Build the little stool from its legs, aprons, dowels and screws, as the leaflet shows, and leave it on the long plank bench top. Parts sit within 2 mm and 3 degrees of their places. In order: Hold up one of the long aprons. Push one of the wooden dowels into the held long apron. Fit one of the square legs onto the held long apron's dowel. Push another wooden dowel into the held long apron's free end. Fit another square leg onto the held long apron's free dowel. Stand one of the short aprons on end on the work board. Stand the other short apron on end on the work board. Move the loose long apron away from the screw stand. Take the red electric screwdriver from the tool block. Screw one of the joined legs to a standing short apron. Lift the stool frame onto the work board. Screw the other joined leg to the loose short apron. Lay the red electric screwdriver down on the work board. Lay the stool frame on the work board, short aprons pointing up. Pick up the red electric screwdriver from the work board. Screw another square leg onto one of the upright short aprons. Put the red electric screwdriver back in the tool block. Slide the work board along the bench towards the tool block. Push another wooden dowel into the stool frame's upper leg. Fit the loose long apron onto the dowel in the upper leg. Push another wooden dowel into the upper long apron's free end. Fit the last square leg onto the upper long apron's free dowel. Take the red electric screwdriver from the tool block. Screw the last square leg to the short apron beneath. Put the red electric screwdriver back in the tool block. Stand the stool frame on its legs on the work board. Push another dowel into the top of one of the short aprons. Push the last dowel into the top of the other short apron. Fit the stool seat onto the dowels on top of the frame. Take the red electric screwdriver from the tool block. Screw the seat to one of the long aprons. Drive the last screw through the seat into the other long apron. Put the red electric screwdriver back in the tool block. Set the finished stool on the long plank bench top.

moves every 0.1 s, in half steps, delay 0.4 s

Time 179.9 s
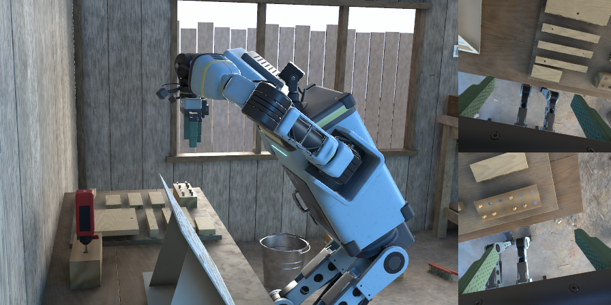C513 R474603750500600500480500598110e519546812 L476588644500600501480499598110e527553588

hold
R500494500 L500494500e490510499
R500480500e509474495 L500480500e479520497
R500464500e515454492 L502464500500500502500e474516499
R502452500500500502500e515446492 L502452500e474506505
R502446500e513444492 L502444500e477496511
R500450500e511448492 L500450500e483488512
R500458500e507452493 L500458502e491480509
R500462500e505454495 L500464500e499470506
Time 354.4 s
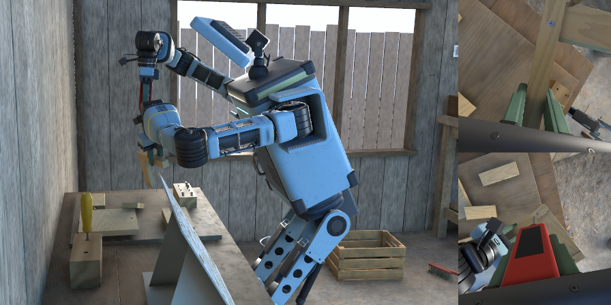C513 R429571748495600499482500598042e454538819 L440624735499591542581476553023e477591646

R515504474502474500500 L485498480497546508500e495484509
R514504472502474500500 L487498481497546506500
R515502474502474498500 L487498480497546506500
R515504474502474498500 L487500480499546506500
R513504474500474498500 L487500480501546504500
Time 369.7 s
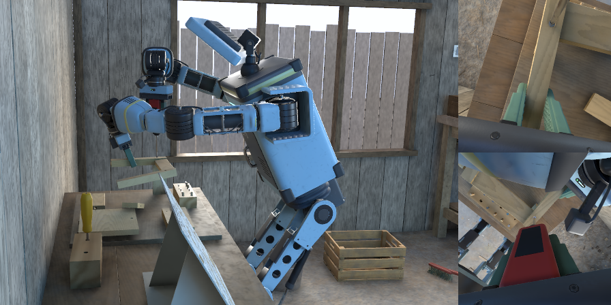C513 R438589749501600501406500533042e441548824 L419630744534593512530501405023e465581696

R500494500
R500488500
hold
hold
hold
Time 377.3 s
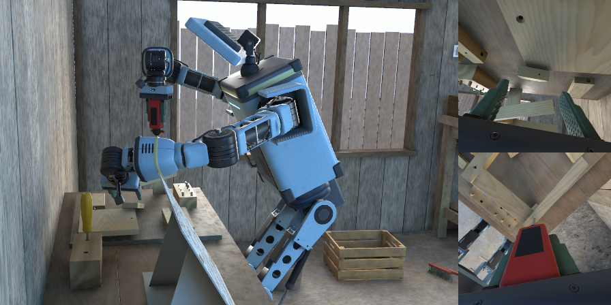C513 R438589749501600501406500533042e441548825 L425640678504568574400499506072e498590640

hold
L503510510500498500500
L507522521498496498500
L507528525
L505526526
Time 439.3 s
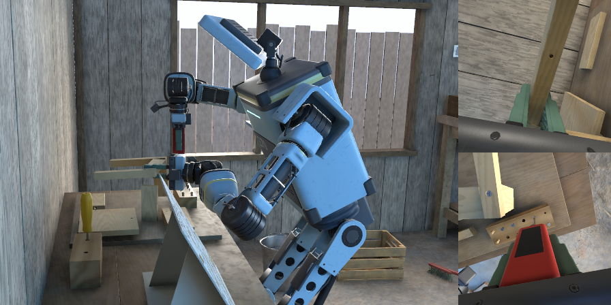C513 R459611740502600500490500599042e464568816 L436621691400500508500600501015e515633614

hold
R500498500
R500490500
R500480500
R500470500
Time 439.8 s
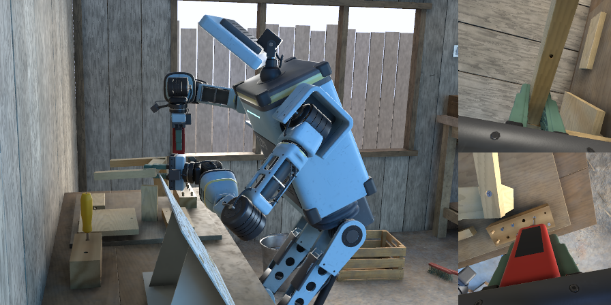C513 R459611740502600500490500599042e464568816 L436621691400500508500600501015e515633614

R500458500
R500448498
R499442496500502500500
R497432490500504500500e496460482
R493414479500508500500e500430472
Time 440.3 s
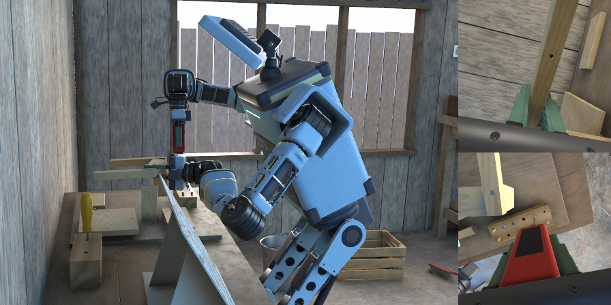C513 R459607740502600500490500599042e464567816 L436621691400500508500600501015e515633614

R489396465500512500500e505404461
R486384453500514502500e507398449
R485388446500514502500e510404438
R480402428500516500500e506418421
R474422409500518500500e499436401
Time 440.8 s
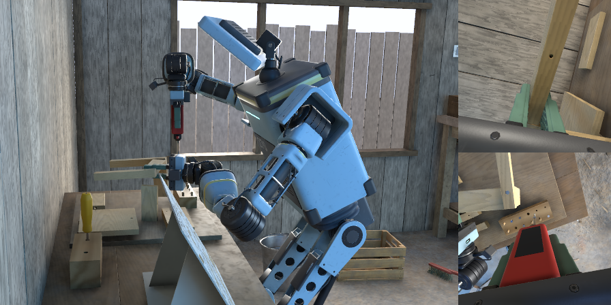C513 R458585736502600500495500600042e464551810 L436621691400500508500600501015e515633614

R467452389500518500500e493460386
R466476379500516502500e492476378
R465498375500514502500e495490374
R465508375498514502500e502500375
R466528381498514500500e504514378
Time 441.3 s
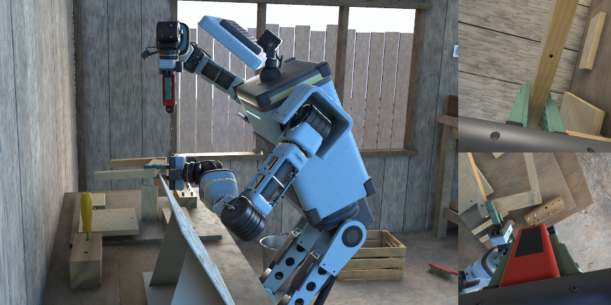C513 R453562718502600500509500600042e465533793 L436621691400500508500600500015e515634614

R469540391500514502500
R475544415500512502500
R482538442498508502500
R490524471498504500500
hold
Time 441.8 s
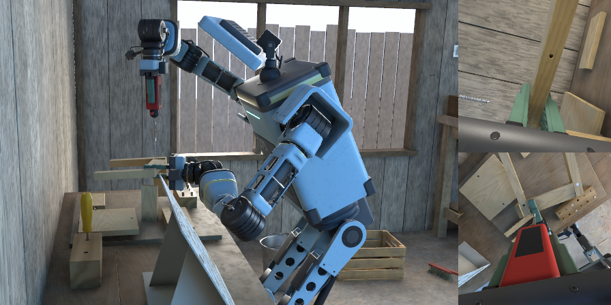C513 R444564686502600500523500597042e464531759 L436621691400500508500600500015e515634614

hold
hold
L500514500
L500526500
L500526500
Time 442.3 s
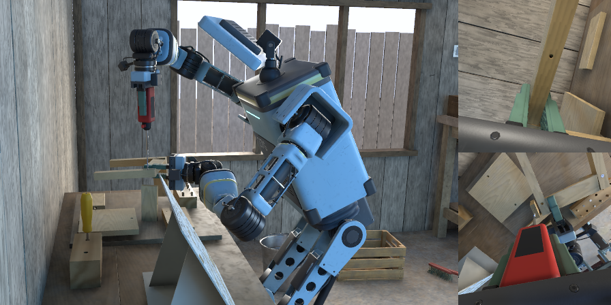C513 R440571675502600500528500596042e466536745 L436621691400500508500600501015e515634614

L502518500
L506510499
L508504499
L510504501
L510504501
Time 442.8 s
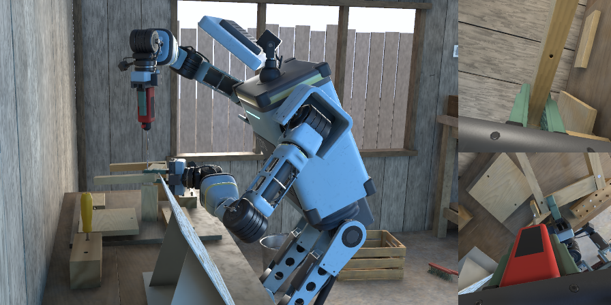C513 R440571675502600500528500596042e466536745 L436626691400500508500600501015e517635615

L512504500
L510504501
L506502501
hold
hold
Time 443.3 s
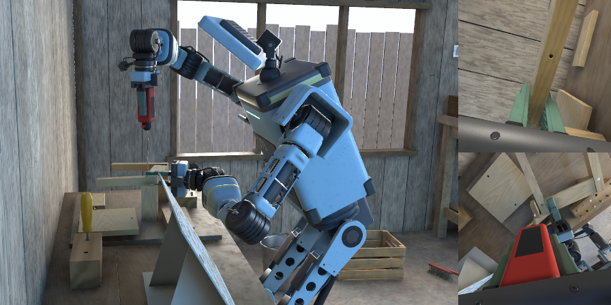C513 R440571675502600500528500596042e466536745 L438627691400499508499600502015e519636614

L502490502
L504480497
L502476482500502500500e493482479
L496484466
L493502463502500500500
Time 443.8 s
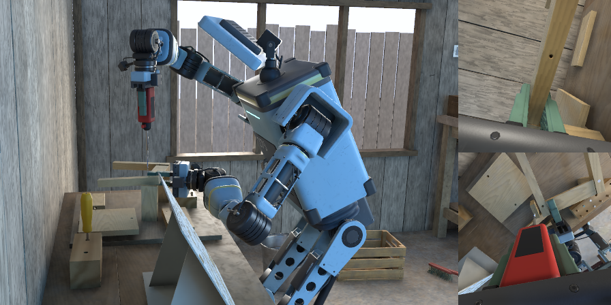C513 R440571675502600500528500596042e466536745 L439627691400499508500600501015e519636614

L496516470
L498522484502500500500
L499522494502500498500
L500532498503500494500
L500542498505500489500
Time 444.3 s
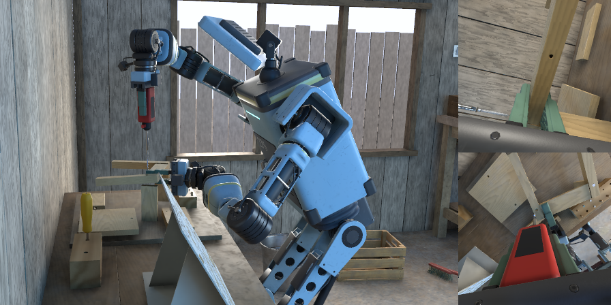C513 R440571675502600500528500596042e466536745 L439625685400501509501600501015e520633608

L498546498
hold
hold
hold
L498528498503500494500
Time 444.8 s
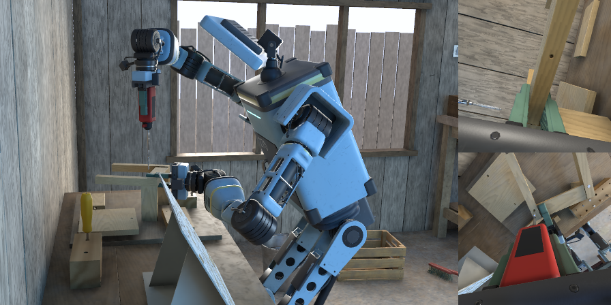C513 R441571675501600500528500596042e466536745 L439627684400500509500600501015e522633607

L498510498502500498500
L498502498502500500500e497494496
L497498496502500502500e496492497
L497504496e502498498
L498514498504500499500
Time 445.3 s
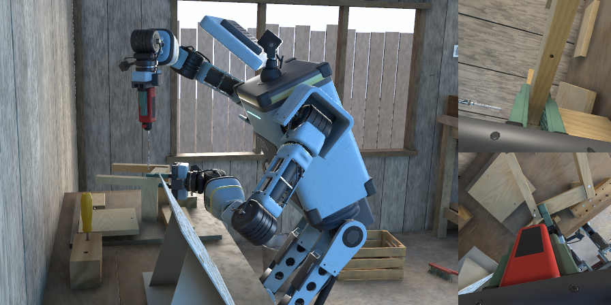C513 R441571675502600500528500596042e466536745 L439627684400500509500600501015e522634607

L498528500503500496500
L498540500505500491500
L498544498
hold
hold
